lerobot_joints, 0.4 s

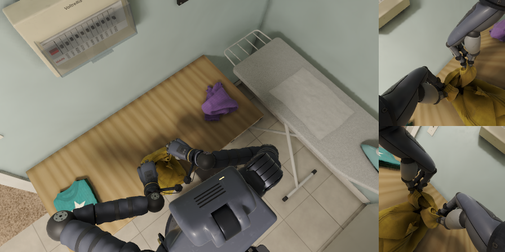R joints 5 35 -47 142 -10 -70 42, 395 -75 135, 36 11 -93, 86 34 37, 0, tips 14 40 125, 24 51 126, 4 53 126, -13 47 121, -28 49 109. L joints 78 31 -122 139 -5 -86 104, 394 33 134, 36 -12 -93, -86 35 -38, 0, tips 15 -40 125, 23 -52 126, 4 -51 126, -13 -47 122, -28 -49 109. Torso joints 760. Base. Camera 83 70 1266, 30 -24 -92, -63 -78 0
{"right_j1.pos": 5.0, "right_j2.pos": 35.2, "right_j3.pos": -47.1, "right_j4.pos": 141.6, "right_j5.pos": -10.1, "right_j6.pos": -70.2, "right_j7.pos": 41.5, "right_grip.pos": 0, "right_thumb_x.pos": 14.2, "right_thumb_y.pos": 40.3, "right_thumb_z.pos": 125.1, "right_index_x.pos": 23.6, "right_index_y.pos": 51.2, "right_index_z.pos": 125.9, "right_middle_x.pos": 3.9, "right_middle_y.pos": 52.5, "right_middle_z.pos": 126.4, "right_ring_x.pos": -12.8, "right_ring_y.pos": 47.0, "right_ring_z.pos": 121.2, "right_little_x.pos": -28.0, "right_little_y.pos": 48.7, "right_little_z.pos": 109.3, "left_j1.pos": 78.3, "left_j2.pos": 30.8, "left_j3.pos": -121.8, "left_j4.pos": 138.6, "left_j5.pos": -5.2, "left_j6.pos": -86.4, "left_j7.pos": 104.4, "left_grip.pos": 0, "left_thumb_x.pos": 14.9, "left_thumb_y.pos": -39.6, "left_thumb_z.pos": 125.0, "left_index_x.pos": 22.5, "left_index_y.pos": -51.7, "left_index_z.pos": 126.0, "left_middle_x.pos": 4.0, "left_middle_y.pos": -50.9, "left_middle_z.pos": 125.8, "left_ring_x.pos": -12.5, "left_ring_y.pos": -47.1, "left_ring_z.pos": 121.7, "left_little_x.pos": -28.0, "left_little_y.pos": -49.3, "left_little_z.pos": 108.7, "t1.pos": 760.4, "forward.pos": 0.0, "left.pos": 0.0, "turn_left.pos": 0.0}

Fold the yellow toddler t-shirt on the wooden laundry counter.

{"right_j1.pos": -9.4, "right_j2.pos": 37.6, "right_j3.pos": -50.8, "right_j4.pos": 140.6, "right_j5.pos": -32.2, "right_j6.pos": -58.1, "right_j7.pos": 48.6, "right_grip.pos": 1, "right_thumb_x.pos": 16.6, "right_thumb_y.pos": 59.7, "right_thumb_z.pos": 117.9, "right_index_x.pos": 20.3, "right_index_y.pos": 39.2, "right_index_z.pos": 121.2, "right_middle_x.pos": 4.3, "right_middle_y.pos": 46.0, "right_middle_z.pos": 123.1, "right_ring_x.pos": -12.7, "right_ring_y.pos": 47.3, "right_ring_z.pos": 121.6, "right_little_x.pos": -27.8, "right_little_y.pos": 49.4, "right_little_z.pos": 109.3, "left_j1.pos": 65.2, "left_j2.pos": 28.1, "left_j3.pos": -126.5, "left_j4.pos": 137.8, "left_j5.pos": -23.5, "left_j6.pos": -96.9, "left_j7.pos": 101.8, "left_grip.pos": 0, "left_thumb_x.pos": 16.2, "left_thumb_y.pos": -58.1, "left_thumb_z.pos": 117.9, "left_index_x.pos": 20.3, "left_index_y.pos": -39.4, "left_index_z.pos": 121.3, "left_middle_x.pos": 4.6, "left_middle_y.pos": -45.4, "left_middle_z.pos": 123.0, "left_ring_x.pos": -12.4, "left_ring_y.pos": -47.7, "left_ring_z.pos": 121.6, "left_little_x.pos": -28.0, "left_little_y.pos": -49.3, "left_little_z.pos": 108.7, "t1.pos": 762.1, "forward.pos": -0.1, "left.pos": 0.0, "turn_left.pos": 0.0}
